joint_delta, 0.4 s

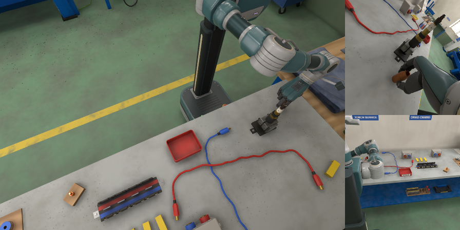R joints 91 -2 -114 86 -96 103 -13, 473 53 854, 0 -1 -100, 19 -98 1, 17, tips 15 30 124, 24 65 125, 6 60 125, -10 43 56, -22 42 50. Torso joints 681. Base. Camera 667 -576 1608, -43 16 -89, 41 91 -3

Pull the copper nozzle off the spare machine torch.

R499500499500500499500493t501502500i499499499m500500499r499501499l501499501 B500500500
